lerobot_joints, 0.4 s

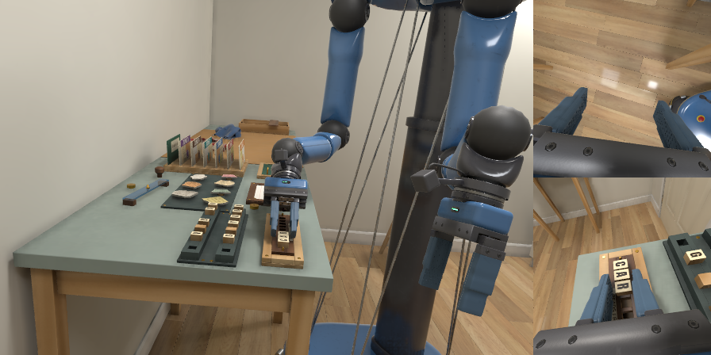R joints -30 -3 97 32 -47 140, 470 111 46, 43 70 -57, 85 -53 0, 30. L joints 39 3 113 7 -98 114, 429 460 86, 31 9 -95, -45 -87 -23, 94. Torso joints 707. Base. Camera 896 736 348, -50 -83 -25, -86 50 7
{"right_j1.pos": -30.2, "right_j2.pos": -2.7, "right_j3.pos": 96.8, "right_j4.pos": 32.0, "right_j5.pos": -46.8, "right_j6.pos": 140.4, "right_grip.pos": 32, "left_j1.pos": 38.9, "left_j2.pos": 3.2, "left_j3.pos": 112.9, "left_j4.pos": 7.5, "left_j5.pos": -98.4, "left_j6.pos": 114.5, "left_grip.pos": 100, "t1.pos": 707.1, "forward.pos": 0.0, "left.pos": 0.0, "turn_left.pos": 0.0}

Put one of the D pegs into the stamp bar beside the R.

{"right_j1.pos": -25.4, "right_j2.pos": -1.3, "right_j3.pos": 99.5, "right_j4.pos": 34.1, "right_j5.pos": -52.9, "right_j6.pos": 138.0, "right_grip.pos": 38, "left_j1.pos": 38.8, "left_j2.pos": 3.2, "left_j3.pos": 112.8, "left_j4.pos": 7.4, "left_j5.pos": -98.4, "left_j6.pos": 114.5, "left_grip.pos": 100, "t1.pos": 707.1, "forward.pos": 0.1, "left.pos": 0.1, "turn_left.pos": 0.0}
